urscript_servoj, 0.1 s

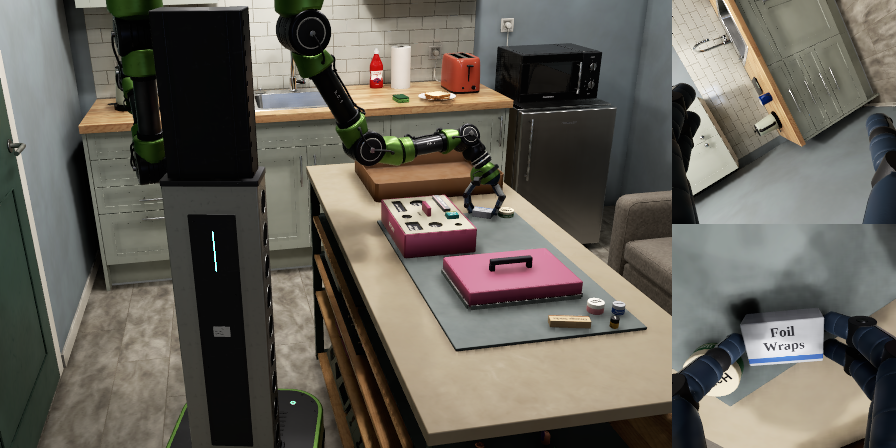R joints 63 22 71 -32 -67 -126, 290 -751 32, 0 0 -100, 37 93 0, 58, tips 0 -38 145, 12 37 147, -12 37 147. L joints 26 -3 142 0 -109 -48, 500 350 307, 89 -10 -45, -36 45 -81, 126, tips 0 75 145, 12 -74 147, -12 -74 147. Torso joints 747. Base. Camera -1789 -431 827, 92 7 -38, 6 -100 -2
servoj([1.0993, 0.3838, 1.2397, -0.5549, -1.1754, -2.1935]) # right
rq_move(137) # right
set_thumb([0.000, -0.038, 0.145]) # right
set_index([0.012, 0.037, 0.147]) # right
set_middle([-0.012, 0.037, 0.147]) # right
servoj([0.4550, -0.0498, 2.4706, 0.0045, -1.9027, -0.8307]) # left
rq_move(0) # left
set_thumb([0.000, 0.075, 0.145]) # left
set_index([0.012, -0.074, 0.147]) # left
set_middle([-0.012, -0.074, 0.147]) # left
set_torso([0.747])
set_base([0.000, 0.000, 0.0000])

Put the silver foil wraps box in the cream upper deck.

servoj([1.1017, 0.3844, 1.2414, -0.5508, -1.1797, -2.1938]) # right
rq_move(173) # right
set_thumb([0.000, -0.028, 0.144]) # right
set_index([0.012, 0.029, 0.146]) # right
set_middle([-0.012, 0.029, 0.146]) # right
set_base([0.000, 0.000, 0.0001])
